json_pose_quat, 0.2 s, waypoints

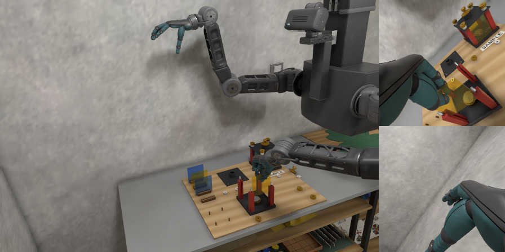R 666 -286 709, 59 -6 -81, 80 -7 59, 96, tips 15 -12 123, 21 106 124, 4 106 125, -13 107 122. L 426 73 174, 15 -11 -98, 3 99 -11, 0, tips 16 -38 124, 24 -51 125, 6 -51 125, -10 -43 55. Base. Camera 936 878 830, -25 -88 -39, -94 32 -10
{"right": {"position": [0.666, -0.286, 0.709], "rotation": [0.232, 0.699, 0.643, 0.209], "gripper": 0.096, "thumb": [0.015, -0.012, 0.123], "index": [0.021, 0.106, 0.124], "middle": [0.004, 0.106, 0.125], "ring": [-0.013, 0.107, 0.122]}, "left": {"position": [0.426, 0.073, 0.174], "rotation": [0.078, 0.011, 0.995, -0.055], "gripper": 0.000, "thumb": [0.016, -0.038, 0.124], "index": [0.024, -0.051, 0.125], "middle": [0.006, -0.051, 0.125], "ring": [-0.010, -0.043, 0.055]}, "base": [0.000, 0.000, 0.000]}

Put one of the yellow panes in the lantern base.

{"left": {"position": [0.426, 0.073, 0.150], "rotation": [0.083, 0.011, 0.995, -0.055], "thumb": [0.019, -0.051, 0.120], "index": [0.022, -0.044, 0.123], "middle": [0.006, -0.045, 0.122]}}
